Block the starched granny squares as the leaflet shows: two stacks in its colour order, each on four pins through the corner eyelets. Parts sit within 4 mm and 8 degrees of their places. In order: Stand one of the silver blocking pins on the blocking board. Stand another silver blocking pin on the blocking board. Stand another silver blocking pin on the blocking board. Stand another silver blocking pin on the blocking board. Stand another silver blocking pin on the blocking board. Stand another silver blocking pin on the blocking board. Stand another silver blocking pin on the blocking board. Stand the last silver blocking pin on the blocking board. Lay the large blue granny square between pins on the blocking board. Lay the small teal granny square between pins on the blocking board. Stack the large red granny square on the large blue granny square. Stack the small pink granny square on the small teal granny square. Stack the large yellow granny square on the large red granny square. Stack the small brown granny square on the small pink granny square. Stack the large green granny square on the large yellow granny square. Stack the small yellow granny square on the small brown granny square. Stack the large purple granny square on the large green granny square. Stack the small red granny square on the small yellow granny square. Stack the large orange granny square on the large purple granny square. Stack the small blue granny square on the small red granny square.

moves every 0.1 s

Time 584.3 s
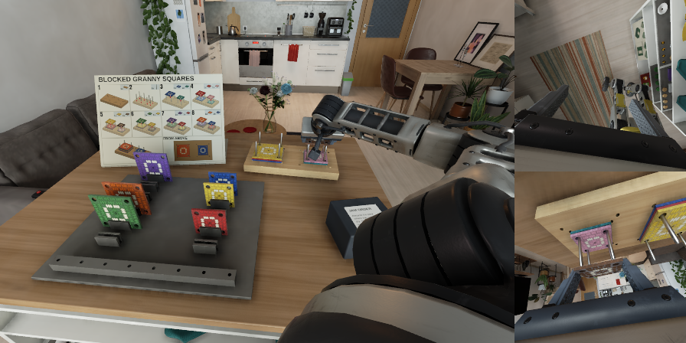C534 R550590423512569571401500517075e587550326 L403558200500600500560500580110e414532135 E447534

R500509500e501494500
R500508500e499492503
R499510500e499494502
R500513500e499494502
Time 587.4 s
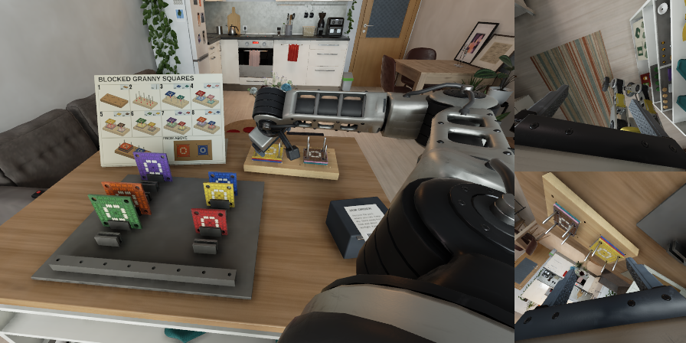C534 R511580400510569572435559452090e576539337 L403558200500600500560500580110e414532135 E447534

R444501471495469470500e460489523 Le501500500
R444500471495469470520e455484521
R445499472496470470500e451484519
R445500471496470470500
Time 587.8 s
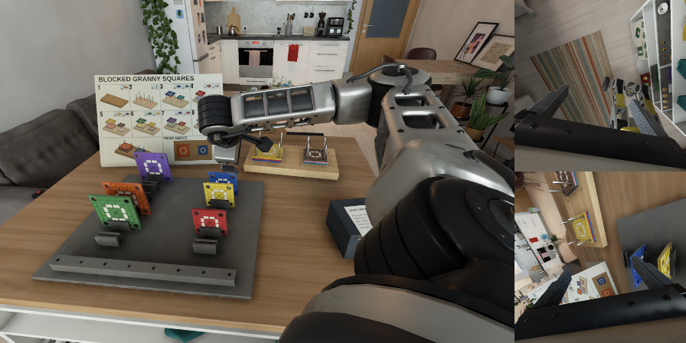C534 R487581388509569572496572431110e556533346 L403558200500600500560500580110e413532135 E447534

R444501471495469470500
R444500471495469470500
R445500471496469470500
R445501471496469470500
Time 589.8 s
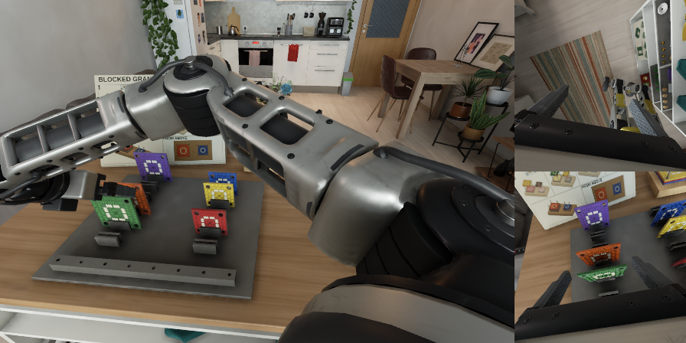C534 R421586353506571570600500491110e485528331 L403558200500600500560500580110e413532135 E447534

R500505500
R500511501500501500500
R500517501
R500519500
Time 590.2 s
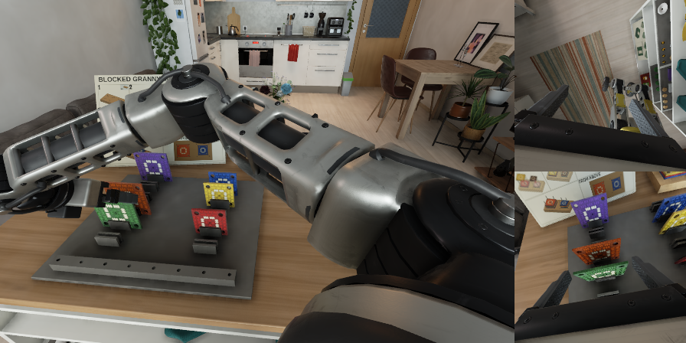C534 R421590353507571570600500490110e484530331 L403558200500600500560500580110e414532135 E447534

R500516500
R500513500
R500507500
hold
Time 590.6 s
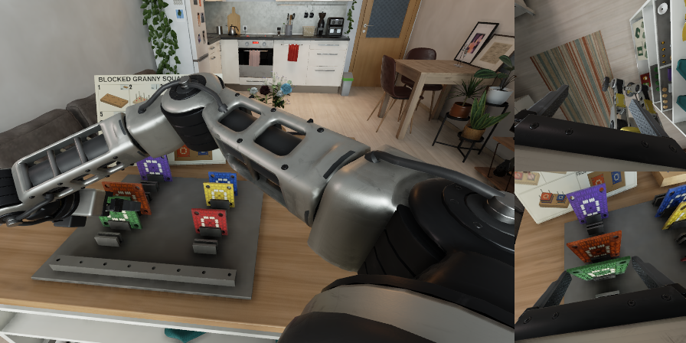C534 R421596353507571570600500490110e484533330 L403558200500600500560500580110e414532135 E447534

hold
R500500500500500500460
R500500500500500500460
R500500500500500500460
R500500500500500500490
R500500500500500500490
R500500500500500500490
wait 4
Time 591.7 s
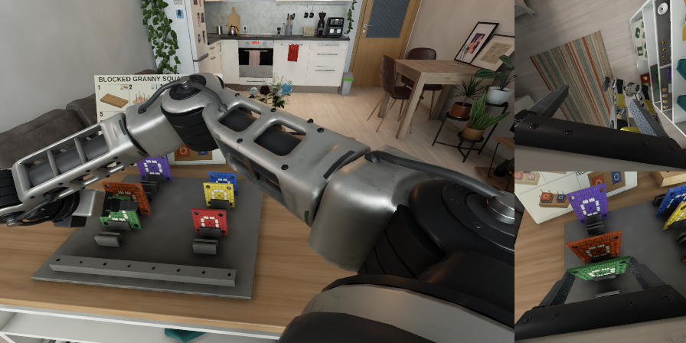C534 R421596353507571570600500490097e484533330 L403558200500600500560500580110e413532135 E447534

R500492500
R500483500
R500469500
R501458501
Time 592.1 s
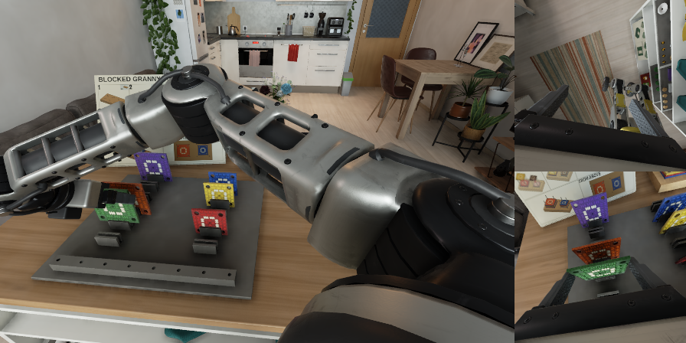C534 R421591353507571570600500491097e485529331 L403558200500600500560500580110e414532135 E447534

R504450503501503503500
R509450507501507507500
R523461519502517516500
R537476530502526524500
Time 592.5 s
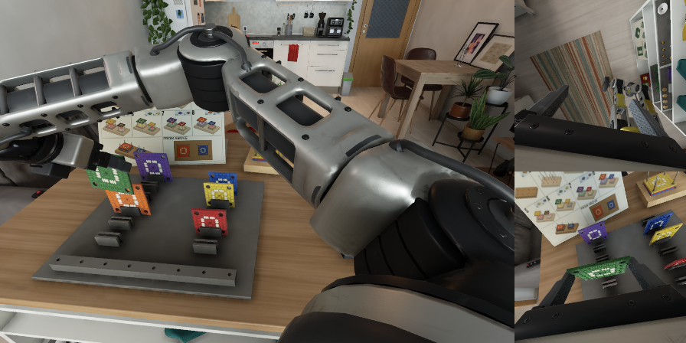C534 R426568357507570571597513478097e492519334 L403558200500600500560500580110e414532135 E447534

R545489538503531529500
R548496540504533532500e549502524
R549500540504534533500e550504520
R550500540504535532500e550508516
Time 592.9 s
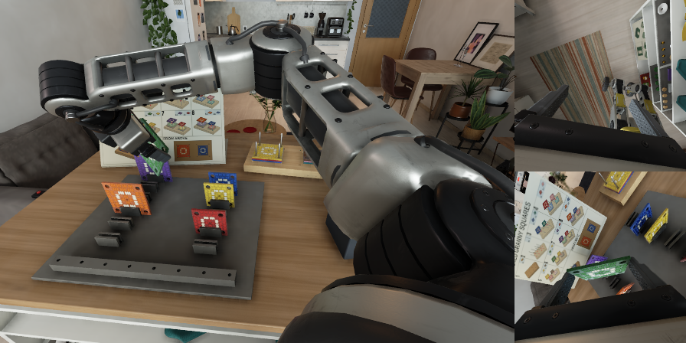C534 R447565374508570571559554440097e514520345 L403559200500600500560500580110e414532135 E447534

R549500540504534532500
R548500539504534533500
R549500539504535533500
R549500540505535533500
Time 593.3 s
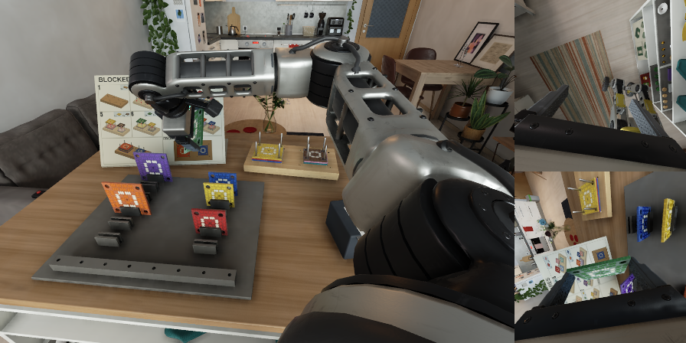C534 R468565392510571570490571430097e535526349 L403559200500600500560500580110e414532135 E447534

R549500540505534532500
R549500540505534532500
R549500540505534533500
R548501539506534533500
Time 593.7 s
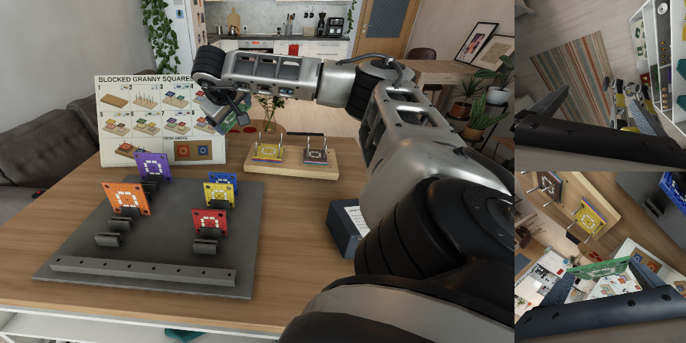C534 R490565409511571570427553457097e552532347 L403559200500600500560500580110e414532135 E447534

R547504538506533532500
R545509536505532530500
R535520528504528526500
R523532519504522521500
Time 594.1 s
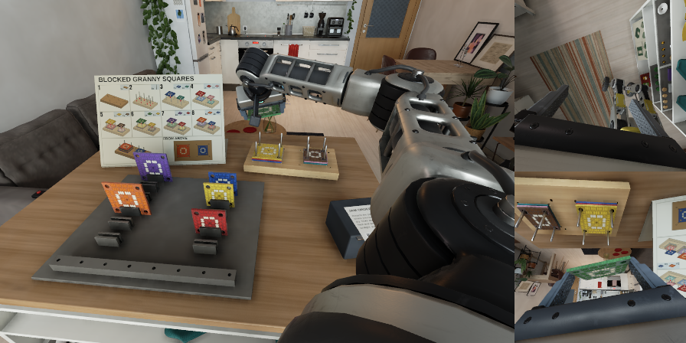C534 R507568423512571569402519498097e561536345 L403559200500600500560500580110e413532135 E447534

R511540509503514513500
R503541502501507507500
R499532500501503503500e498502501
R499521499e498501502
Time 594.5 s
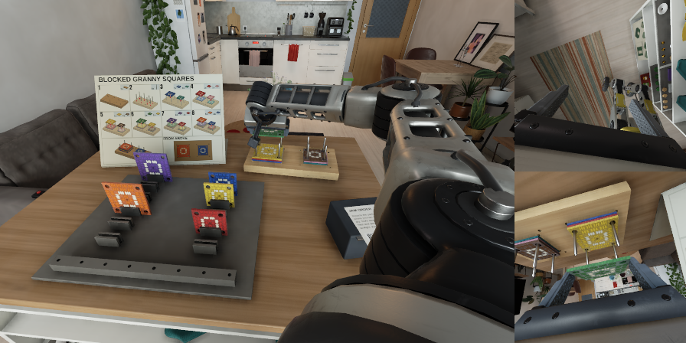C534 R512587427513570570401501517097e561539344 L403559200500600500560500580110e414532135 E447534

R499511499e499501501
hold
hold
hold
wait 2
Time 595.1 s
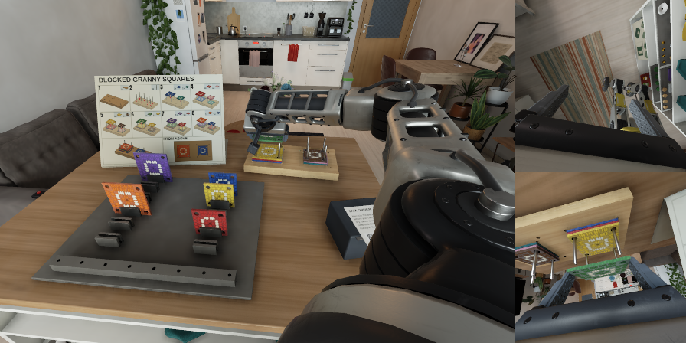C534 R511589427512570570401500517097e561539345 L403559200500600500560500580110e414532135 E447534

hold
R501501499
R501503499501500501500
R500506500
R500507500
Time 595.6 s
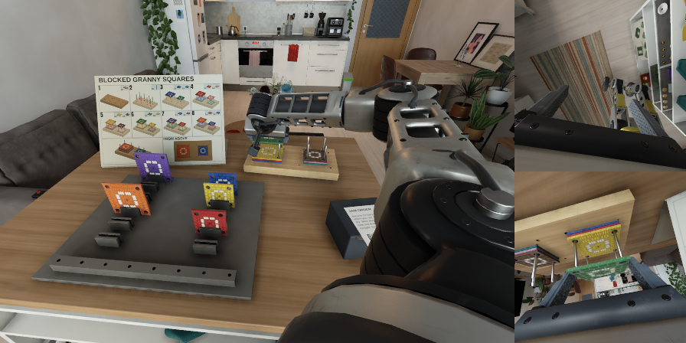C534 R512591427512570570401499517097e561539344 L403559200500600500560500580110e414532135 E447534

R500508500
R500509500
R500513500
R500517500
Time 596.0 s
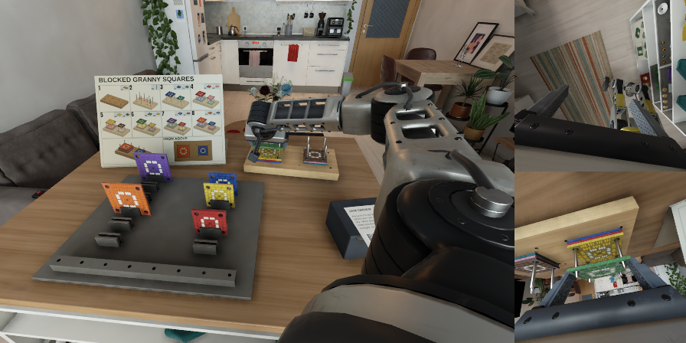C534 R512595427512570570401499517097e561540345 L403559200500600500560500580110e414532135 E447534

R500519500
R500518500
R500513500
R500507500
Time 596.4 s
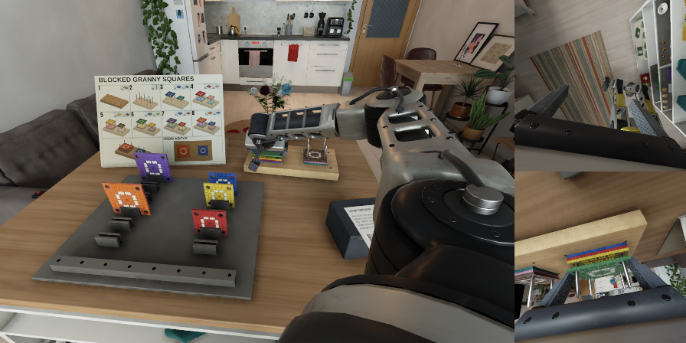C534 R512603427512570571401499517097e559542345 L403559200500600500560500580110e414532135 E447534

hold
hold
hold
R500500500500500500513
hold
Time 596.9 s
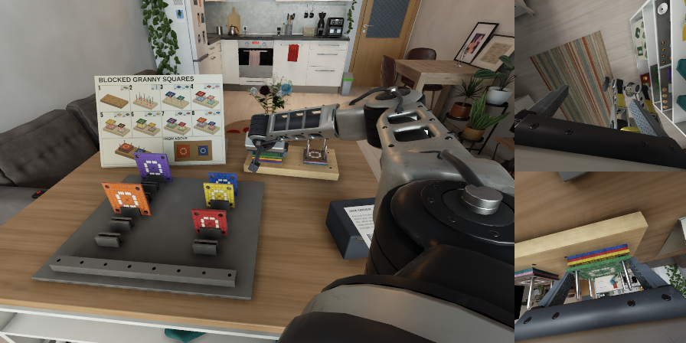C534 R512603427512570571401499517110e559542345 L403559200500600500560500580110e414532135 E447534

hold
hold
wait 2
R500493499
R499484498
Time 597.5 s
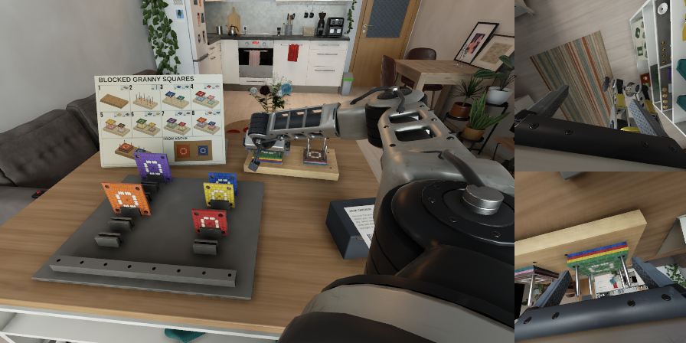C534 R512601426512570571401499517110e559541345 L403559200500600500560500580110e414532135 E447534

R498471495500499500500
R497463492500497498500
R493467485498488488500
R487477478496477477500
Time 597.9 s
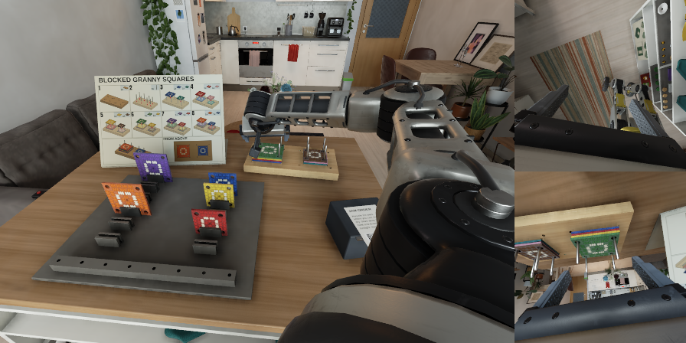C534 R510589422511570571401507508110e563539344 L403559200500600500560500580110e414532135 E447534

R485488476495470470500
R485495476495466467500
R484500476495465466500e497495501 Le501500500
R484502476495466466480
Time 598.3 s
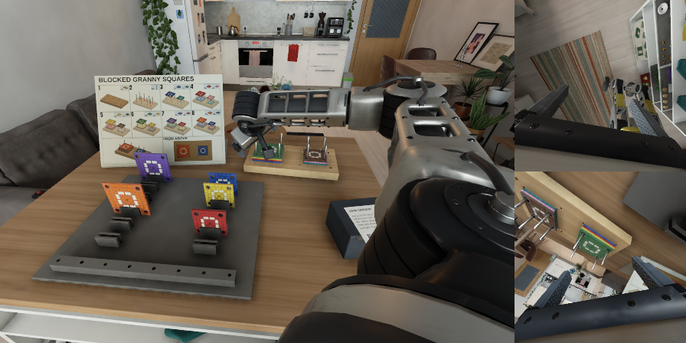C534 R502585410510570571429555456109e563538344 L403559200500600500560500580110e414532135 E447534

R484502476495466466500
R485504476495465466500
R485504476495465466500
R484503475495465466500
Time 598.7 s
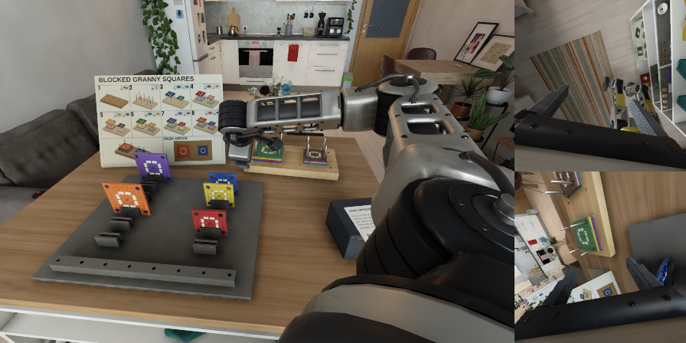C534 R496587401509570571486571431090e561537345 L403559200500600500560500580110e414532135 E447534

R484503476495465466500
R485503476495465466500
R485503476496466466500e486494504
R484503476496466466500e486491504
